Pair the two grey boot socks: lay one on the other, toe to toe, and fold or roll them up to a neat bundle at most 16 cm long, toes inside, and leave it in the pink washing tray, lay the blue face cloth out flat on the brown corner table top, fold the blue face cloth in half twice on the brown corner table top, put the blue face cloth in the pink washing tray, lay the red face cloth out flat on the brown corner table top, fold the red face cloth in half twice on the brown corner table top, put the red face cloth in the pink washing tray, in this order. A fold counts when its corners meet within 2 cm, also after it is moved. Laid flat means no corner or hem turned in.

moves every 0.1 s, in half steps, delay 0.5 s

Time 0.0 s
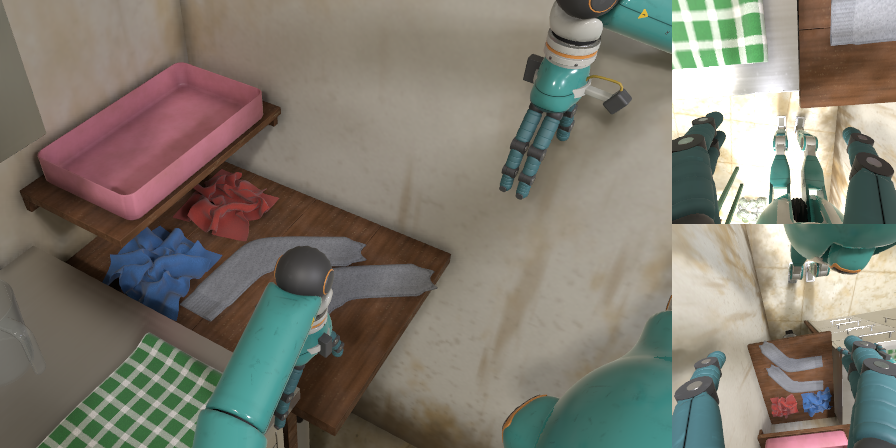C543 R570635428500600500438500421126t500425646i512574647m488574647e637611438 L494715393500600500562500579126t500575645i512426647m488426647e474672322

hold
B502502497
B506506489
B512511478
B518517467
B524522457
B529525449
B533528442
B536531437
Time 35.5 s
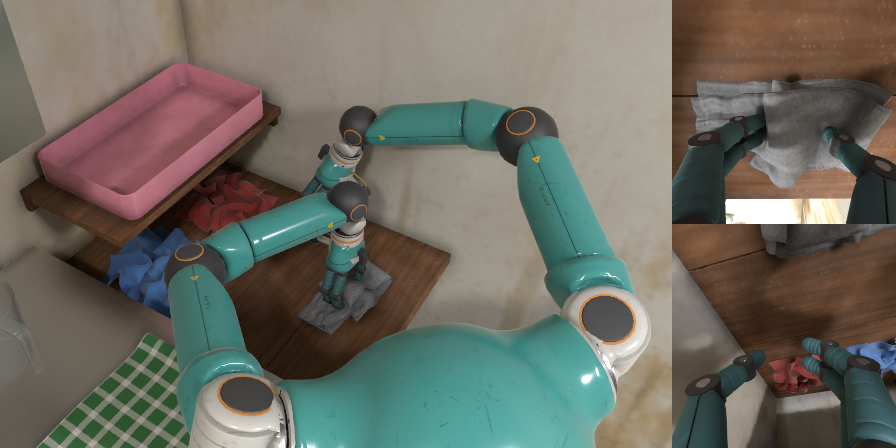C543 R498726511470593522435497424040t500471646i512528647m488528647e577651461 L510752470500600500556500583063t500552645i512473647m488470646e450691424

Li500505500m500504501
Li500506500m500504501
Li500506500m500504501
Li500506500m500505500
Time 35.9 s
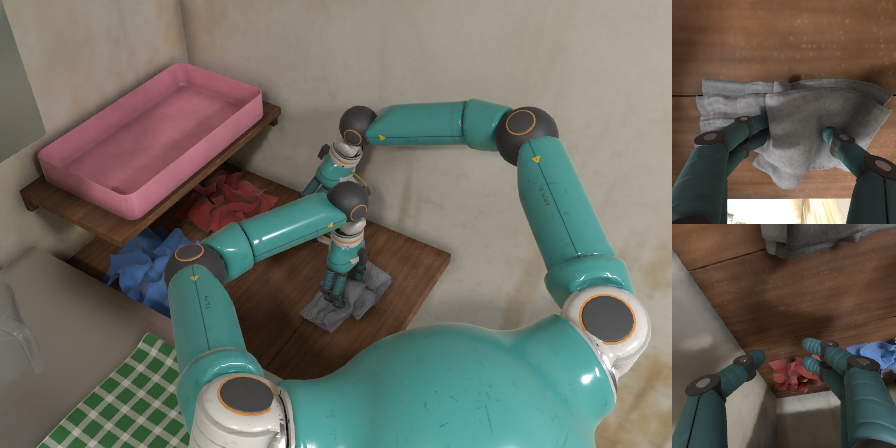C543 R498726511470593522435497424040t500471646i512528647m488528647e577651461 L510752470500600500556500583059t500552645i512478647m488474646e450691424

Li500506500m500506500
Li500506500
Li500506499m500505500
Li500506499m500505500
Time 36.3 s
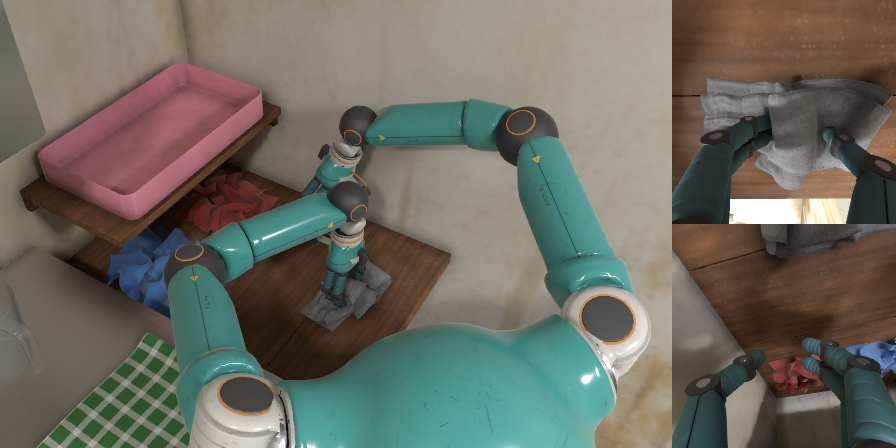C543 R498726511470593522435497424040t500471646i512528647m488528647e577651461 L510752470500600500556500583054t500552645i512483647m488477647e450691424

Li500506499m500505500
Li500505500m500505500
Li500505500m500504500
Li500505500m500504500
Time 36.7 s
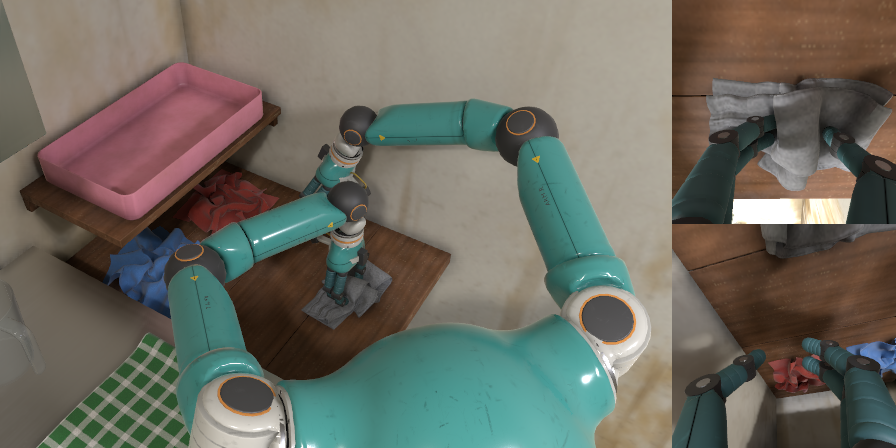C543 R498726511470593522435497424040t500471646i512528647m488528647e577651461 L510752470500600500556500583049t500552645i512489647m488483647e450691424

Lm500504500
Li500503500m500504501
Lm500504501
Lm500504500
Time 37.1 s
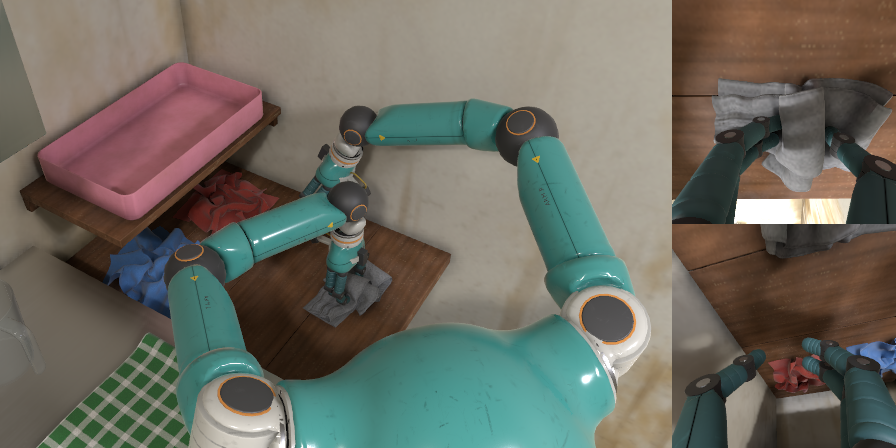C543 R498726511470593522435497424040t500471646i512528647m488528647e577651461 L510752470500600500556500583043t500552645i512495647m488488646e450691424

Lm500505500
Lm500505500
Lt500497500m500502500
Lt500491500i500504498m500502498
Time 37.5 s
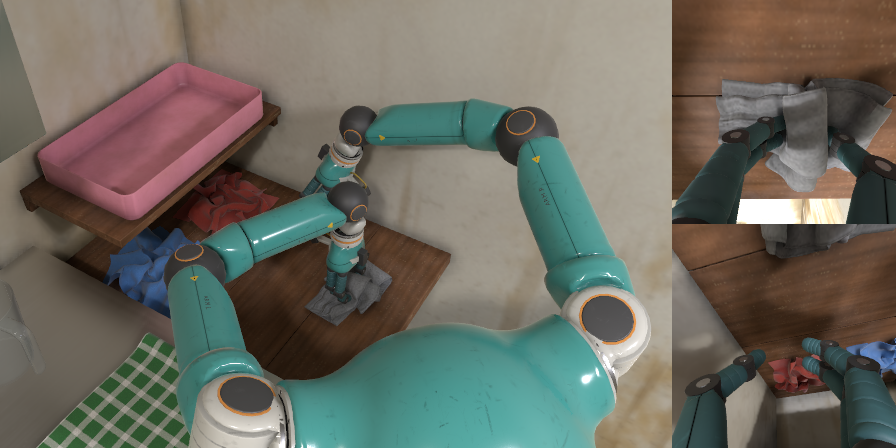C543 R498726511470593522435497424040t500471646i512528647m488528647e577651461 L510752470500600500556500583039t500552645i512499647m488492647e450691424

Lt500485500i500507497m500505497
Lt500482499i500509495m500508496
Lt500485499m500508497
L497506499t500488499m500508498
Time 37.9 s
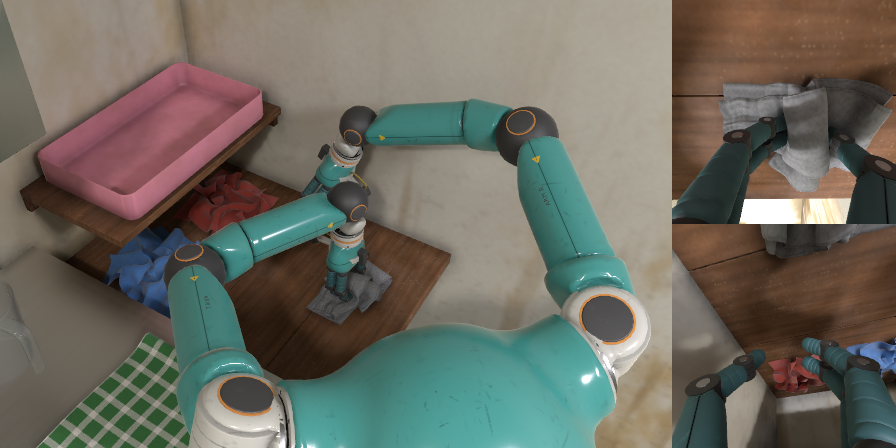C543 R498726511470593522435497424040t500471646i512528647m488528647e577651461 L510752470500600500556500583036t500552645i512500647m488497647e450691424

Lt500490499m500506498
L499506498t500490499
hold
L499508498496500502500
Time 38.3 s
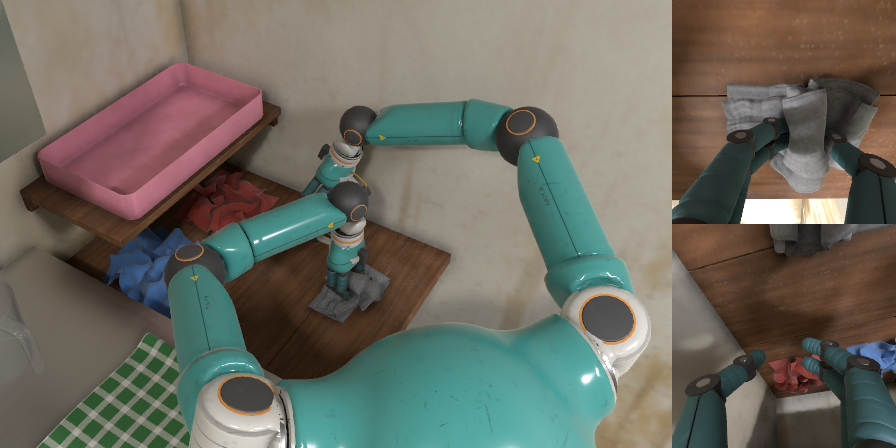C543 R498727511470593522435497424040t500471646i512528647m488528647e577651461 L510752470501600501556499583019t500540645i512506643m488502644e450691424

hold
L499506498
hold
hold
hold
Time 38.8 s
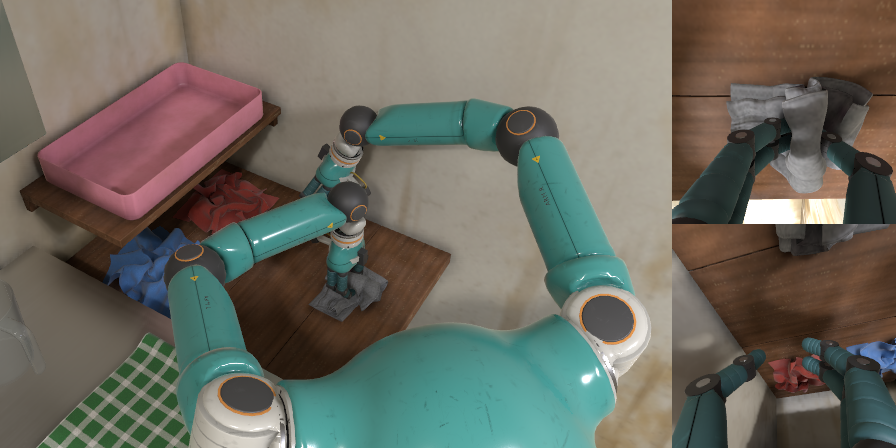C543 R498726511470593522435497424040t500471646i512528647m488528647e577651461 L510752470501600501556499583012t500536645i512507643m488506643e450691424

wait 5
L499506498497500504500
hold
L499508498
Li500503499
hold
L499506498496500502500
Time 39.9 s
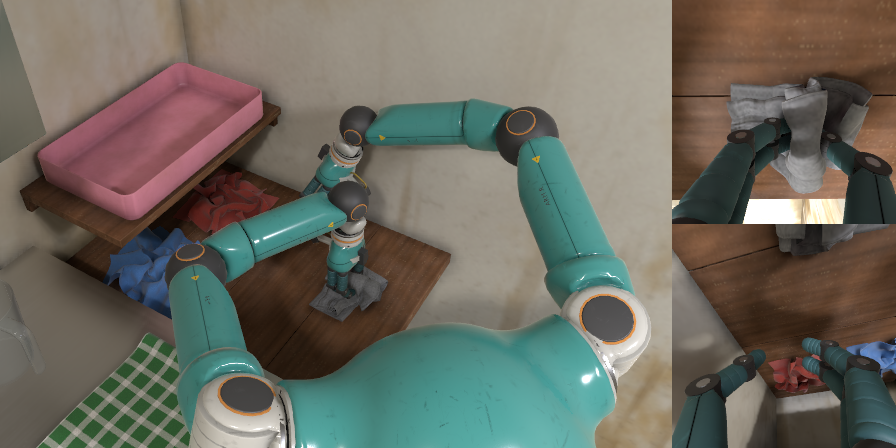C543 R498726511470593522435497424040t500471646i512528647m488528647e577651461 L510752470500600500556500583012t500536645i512507643m488506643e451691424

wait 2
L498508496
Lt500492499
hold
L499508498496500502500
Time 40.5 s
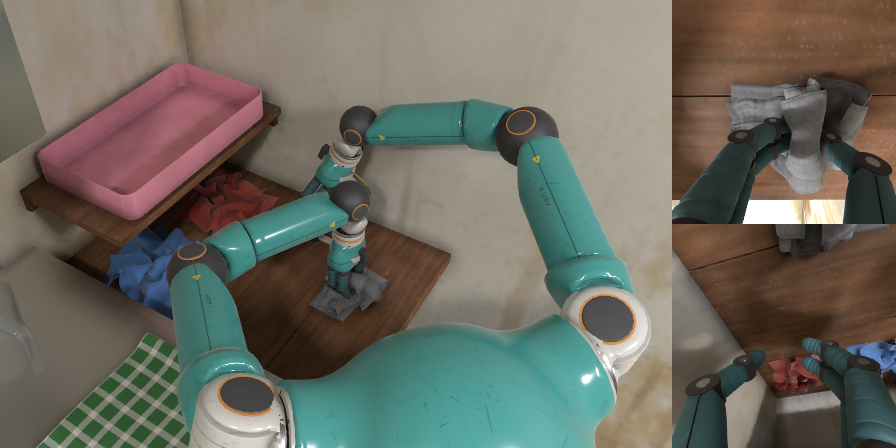C543 R498726511470593522435497424040t500471646i512528647m488528647e577651461 L510752470499600500556501583012t500535645i512507643m488506643e451691425

hold
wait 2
L491478496500494500500
L483452489503486501500
L475426486505482502500t500492499
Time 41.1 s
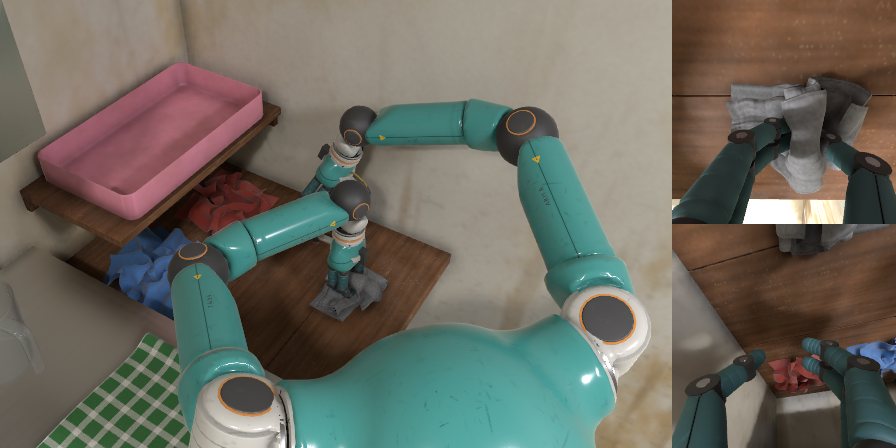C543 R498726511470593522435497424040t500471646i512528647m488528647e577651461 L511752470499600499556501583012t500535645i512507643m488506643e452691425

L471408484508478502500
L469400485510476501500
L464402488511476499500
L455406488511476499500
L447408490512476501500e455440474
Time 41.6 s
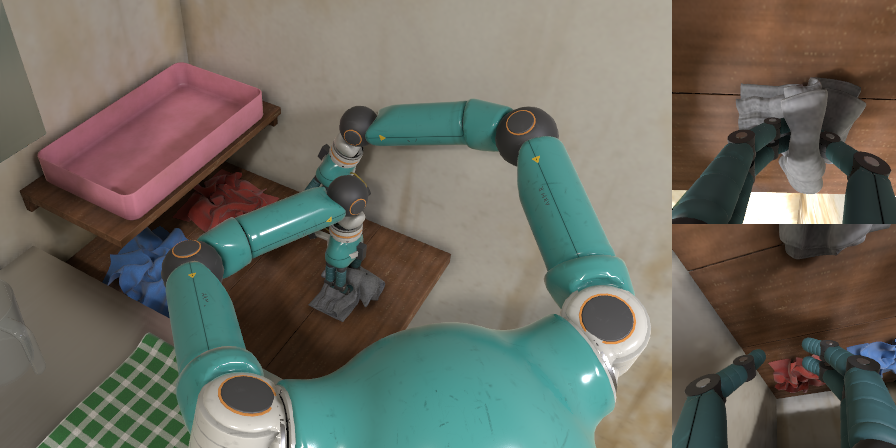C543 R498727511470593522435497424040t500471646i512528647m488528647e577651461 L508745469499600501550500586011t500534645i512506644m488506643e447686424

L444410494513478500500e456430469
L446412497513478500500e460436467
L448412505517478498500
L451410515519480497500
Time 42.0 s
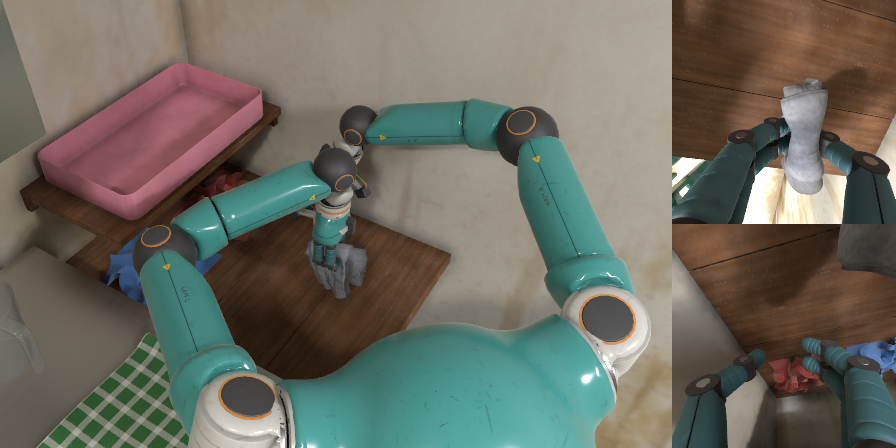C543 R498726511470593522435497424040t500471646i512528647m488528647e577651461 L500723466498600509534492594010t500534645i512506644m488505643e437675420

L455406522523482497500
L458408527525484496500
L459410529525484496500
L459410529525482496500
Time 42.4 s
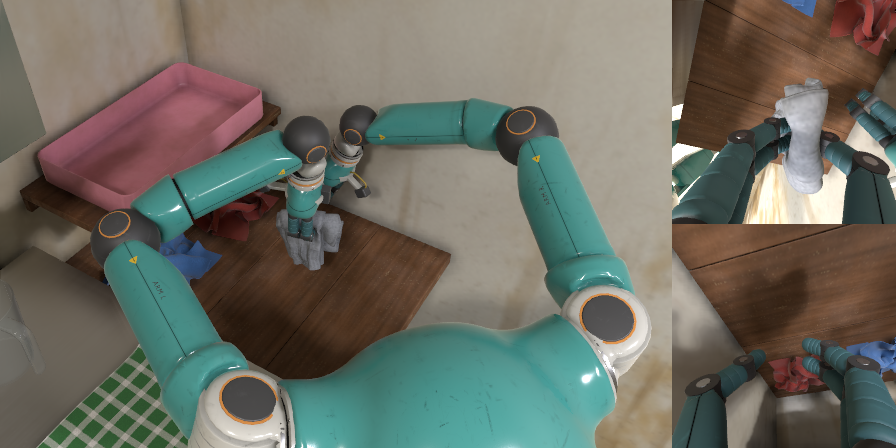C543 R498726511470593522435497424040t500471646i512528647m488528647e577651461 L489705465496598518519483597010t500534645i512506644m488505643e430664415

L457412534525484496500
L455418542528486497500
L452432555529488498500
L447448567529490498500
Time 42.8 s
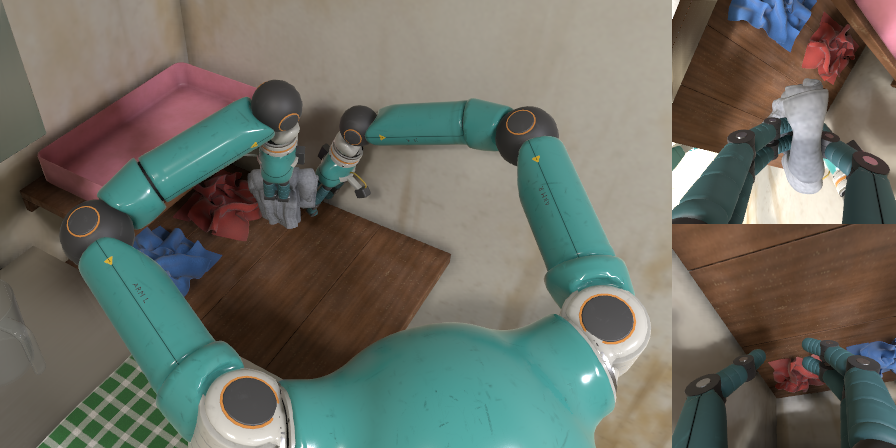C543 R498726511470593522435497424040t500471646i512528647m488528647e577651461 L479685470495594534505466594010t500533645i512506644m488505643e424655409

L448470580529494498500
L447486587528498501500
L449494591526500502500
L450498593526500502500
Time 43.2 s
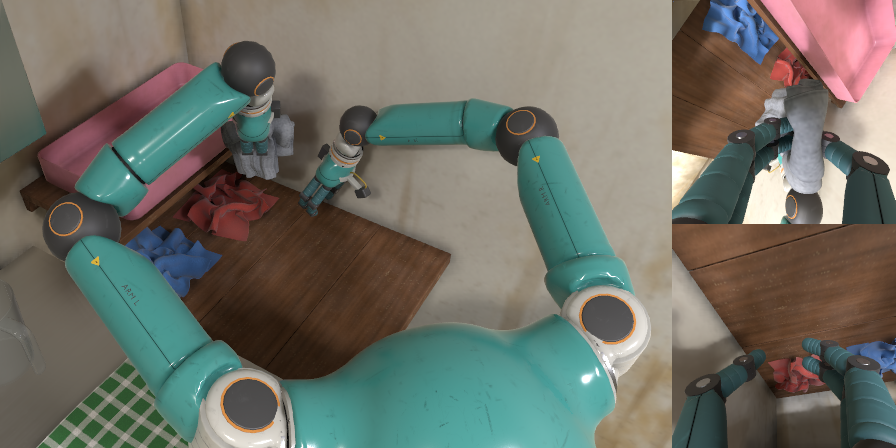C543 R498726511470593522435497424040t500471646i512528647m488528647e577651461 L468663480493584553492447584010t500533645i512506644m488505643e422648404

L452504592526500502500
L452508592526500502500
L456524592522500504500
L463540588520500503500
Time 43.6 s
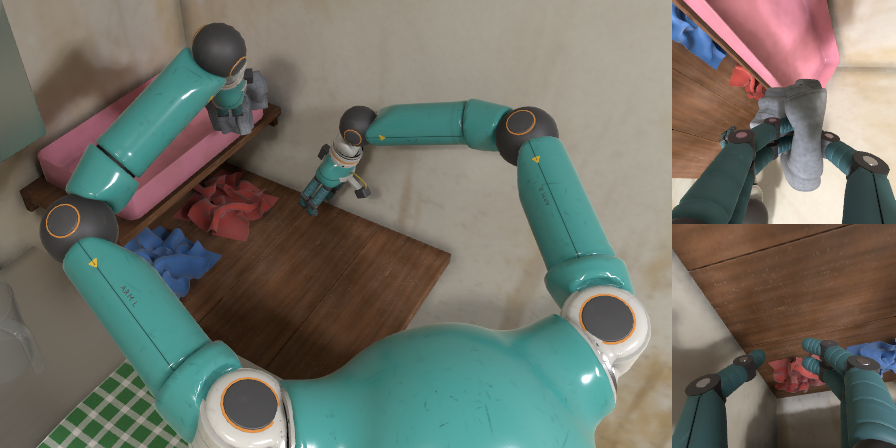C543 R498727511470593522435497424040t500471646i512528647m488528647e577651461 L456657498491572569488431571010t500533645i512506644m488505643e422651405

L469558582514500501500
L474570578510500501500
L478576573507500501500
L482578560
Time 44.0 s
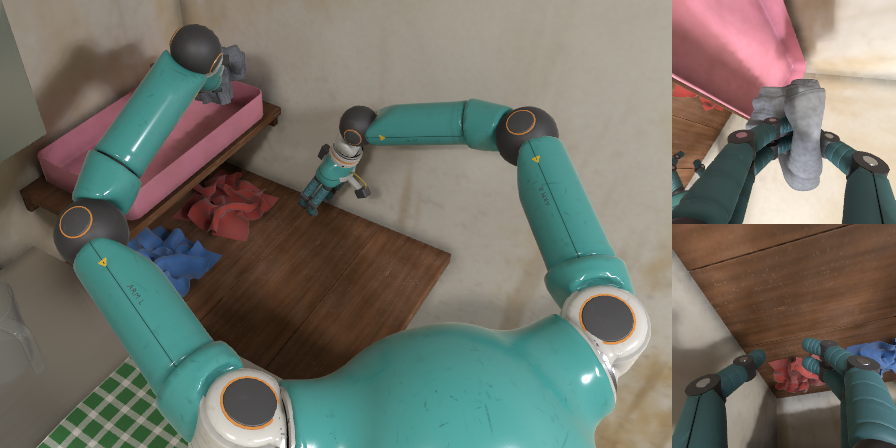C543 R498726511470593522435497424040t500471646i512528647m488528647e577651461 L445657519490558581489419557010t500533645i512506644m488505643e426656410

L491576530495500498500
L498570501487500498500
L500556487487500498500
L501542486490500499500
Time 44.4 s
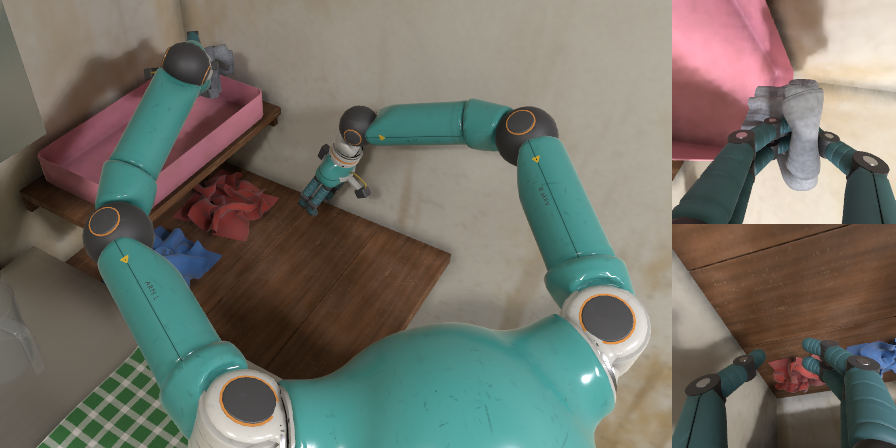C543 R498727511470593522435497424040t500471646i512528647m488528647e577651461 L438670537490551586490414550010t500533645i512506644m488505643e433664417

L502522492493500499500
L501510497
hold
hold
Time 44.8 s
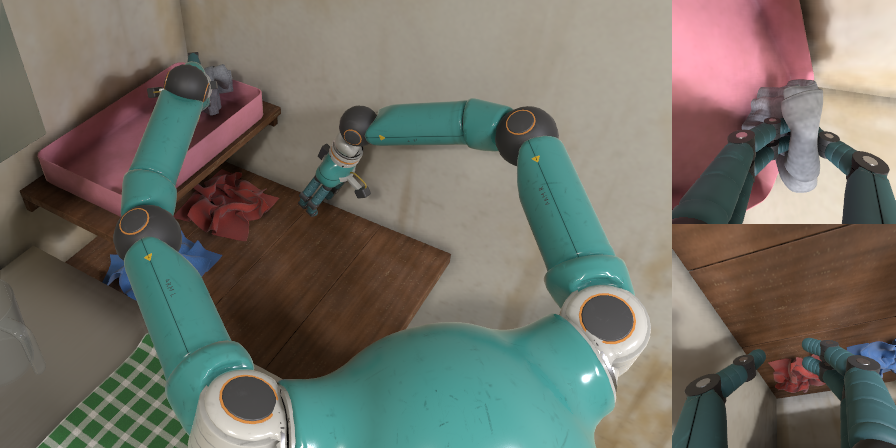C543 R498727511470593522435497424040t500471646i512528647m488528647e577651461 L436684542490554583490416553010t500533645i512506644m488505643e437669420

hold
Li500500499m500501499
Lt500493499i500487502m500488502
Lt500494500i500475503m500478503
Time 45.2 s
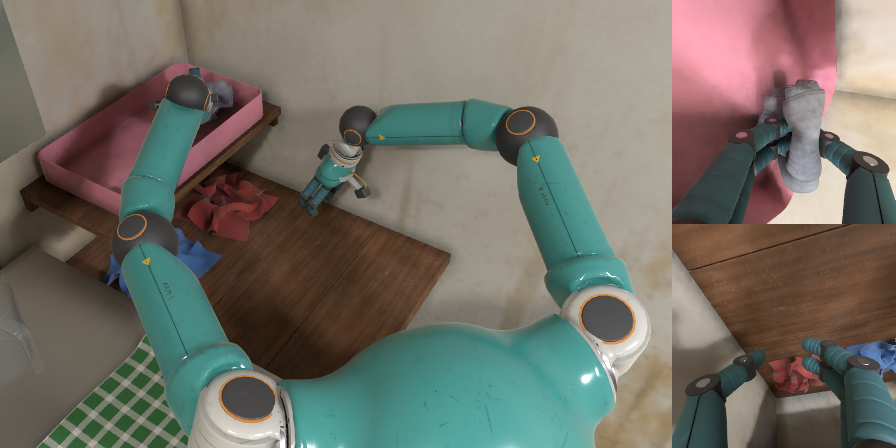C543 R498726511470593522435497424040t500471646i512528647m488528647e577651461 L436690540490559580489419558010t500533645i512506644m488505643e436670419

Lt500496501i500472503m500475503
Lt500498501i500474501m500473501
Li500485500m500483500
Li500494500m500492500
hold
Lm500501500
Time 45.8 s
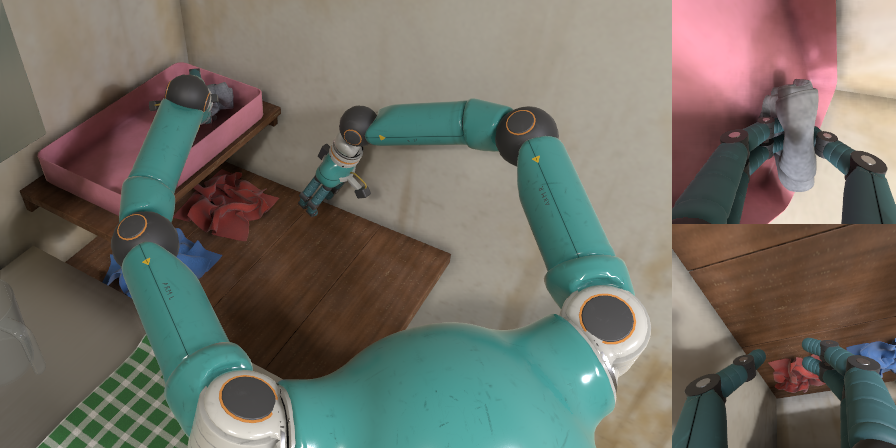C543 R498727511470593522435497424040t500471646i512528647m488528647e577651461 L436690540491559580489419558017t500530645i512496645m488496645e436670419

Lm500501500
hold
hold
L504476491498500501500t500501500i500498500m500499500
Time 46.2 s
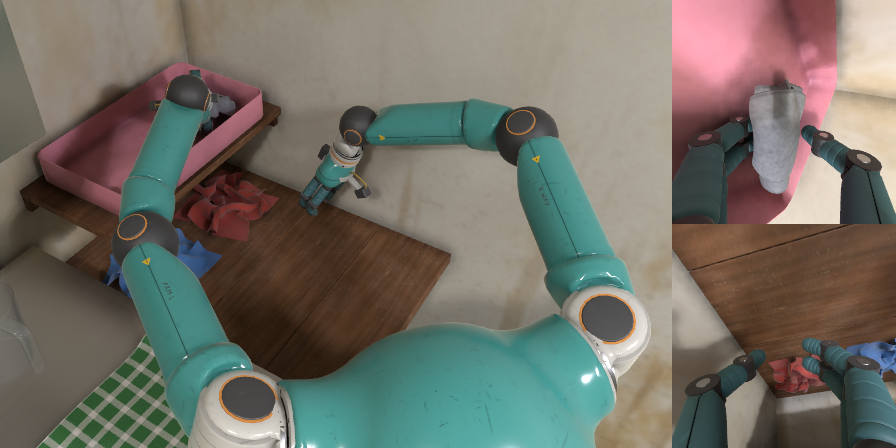C543 R498727511470593522435497424040t500471646i512528647m488528647e577651461 L436690540491559580489419558038t500528646i512473647m488473646e436670419

L509450479496502500500t500506500i500494500m500494500
L514430463494502501500
L517426448490502503500
L518432431487502505500m500498500
L517444418485504506500
L517456409482508509500
L518466406481510510500
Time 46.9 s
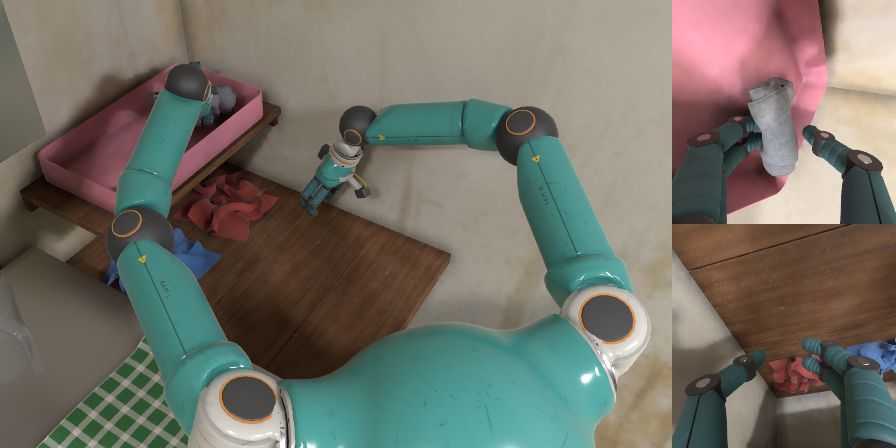C543 R498726511470593522435497424040t500471646i512528647m488528647e577651461 L438683537491560579490420559043t500531646i512470647m488470647e435668419

L522484406476514511500
L529502405470518512500
L531514406468522513500
L531520406468522513500e482484475
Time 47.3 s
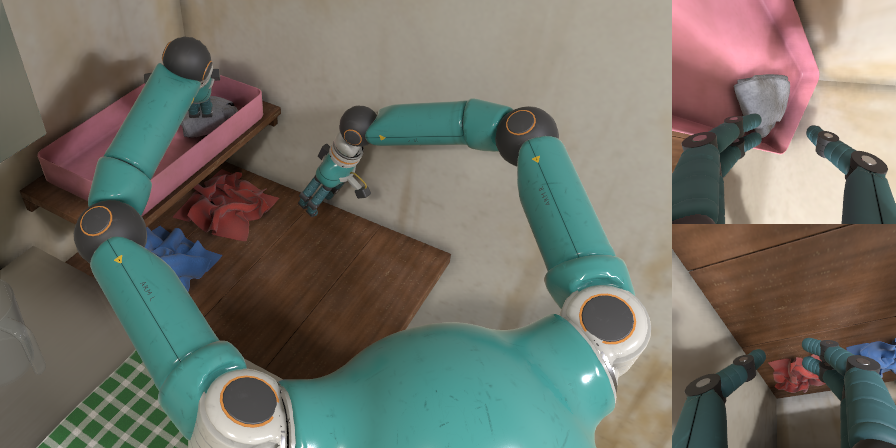C543 R498727511470593522435497424040t500471646i512528647m488528647e577651461 L442669520490567573495426567049t500534646i512467647m488467646e428659412

L530522409466522514500e489480479
L531522413468522513500e492486486
L529518423473520512500
L524520435476516511500
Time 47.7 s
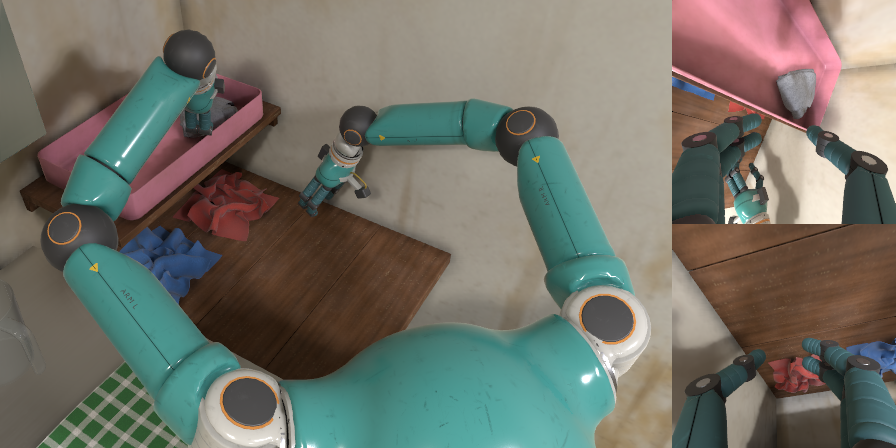C543 R498727511470593522435497424040t500471646i512528647m488528647e577651461 L447667499491579561509440579049t500534646i512467647m488467646e421654405

L518510449480512506500
L513510461486510503500e499490494
L507506480492506502500e499490494
L503502494
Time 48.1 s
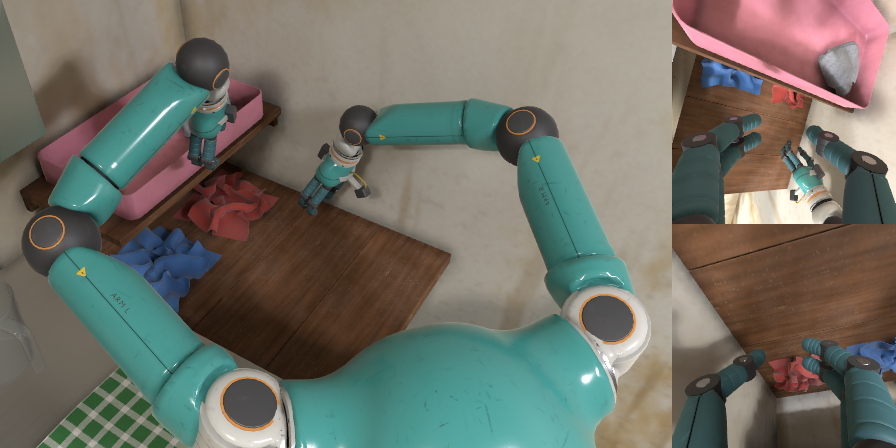C543 R498727511470593522435497424040t500471646i512528647m488528647e577651461 L453671479491590544528460587049t500534646i512467647m488467646e418651400

hold
hold
R495500498t500504500i500496500m500496500 L497516495496510505500t500495500i500504500m500504500
R488504495501498502500t500512500i500488500m500488500 L493534488491522509500t500488500i500512500m500512500
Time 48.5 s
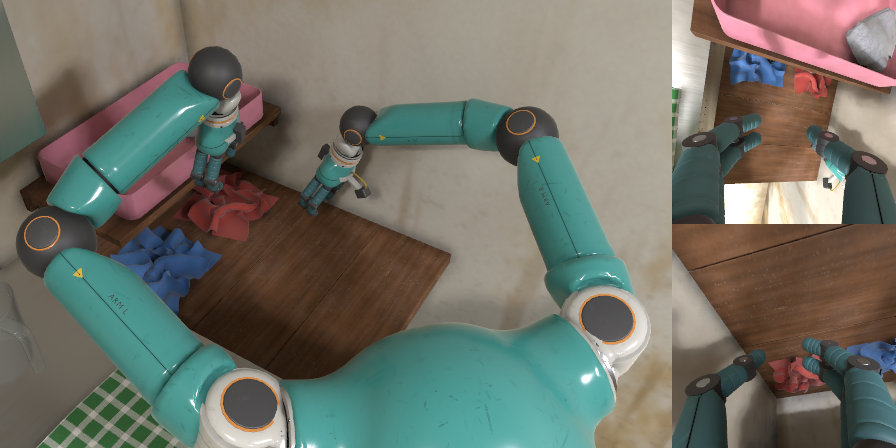C543 R498726511470593522435497424040t500471646i512528647m488528647e577651461 L457674468489594533538473588049t500534646i512467647m488467646e417649398

R483506493t500512500i500488500m500488500 L490550481489534513500t500488500i500512500
R480506493504500503500t500512500i500487500m500487500 L488560477487540514500t500487500i500512500m500512500
R480508493504500503500t500502499i500498499m500498499 L489564474485542515500t500487500i500513500m500512500
R479508491501498502500t500506498i500495498m500495498 L489564474485544515500t500494500i500505500m500505500
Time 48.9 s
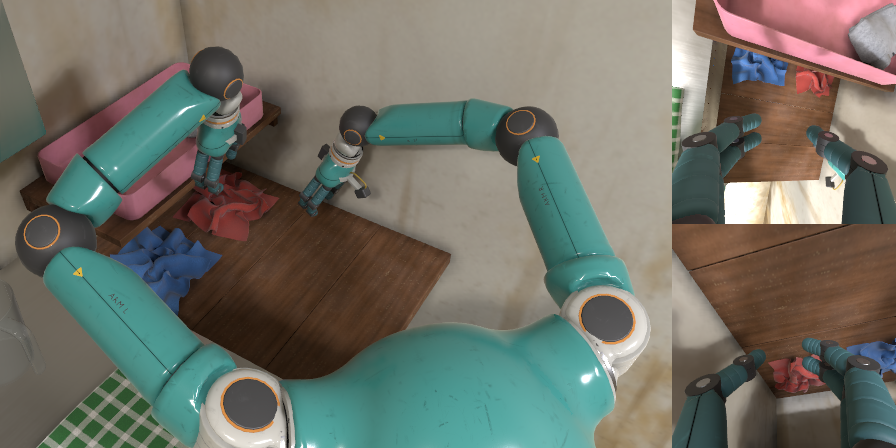C543 R497726511470593522435497424039t500471646i512527647m488528647e576651461 L457675468489594532541475588048t500533646i512468647m488468646e417649398

R480506493501498502500t500501500i500499500m500499500 L489564474485544515500t500495498i500504499m500504499
R478506493504498503500t500505499i500496499m500496499 L489566474483544516500t500497500i500504500m500503500
R477508492t500507498i500494499m500494499 L489564474484544517500t500497499i500503499m500502499
R478508489501498502500t500501501i500498501m500498501 L489564476486544517500t500493498i500506498m500505499
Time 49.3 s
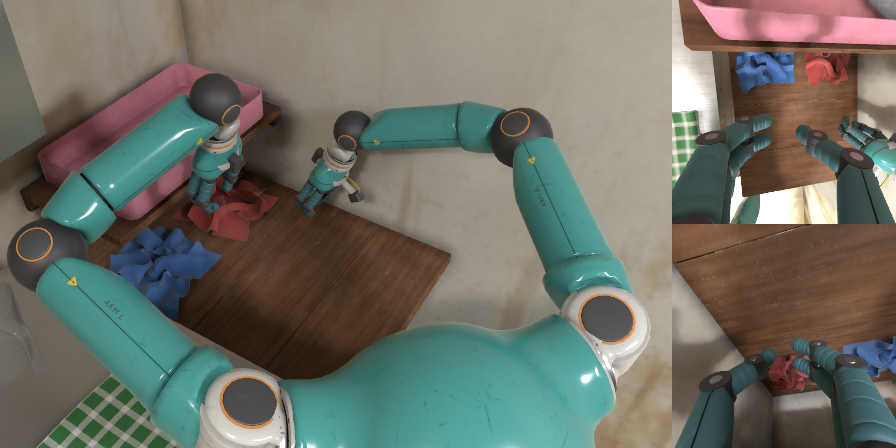C543 R493728509468592524435497424013t500484645i512514647m488515647e574652461 L455688462487596526566489574019t500518646i512482647m488481647e413654395

R477508492502498504500t500500501i500500501m500500501 L488566477485544515500t500499500i500502500m500503500
R468510492505498504500t500503499i500497499m500497499 L481568478483544516500t500498500i500502500m500501500
R451516490507498505500t500501500i500499500m500499500 L472574486485542515500t500495498i500504499m500504499
R433524489510496506500t500499501i500500501 L461578496487540514500t500501500i500500501m500500501e491520487
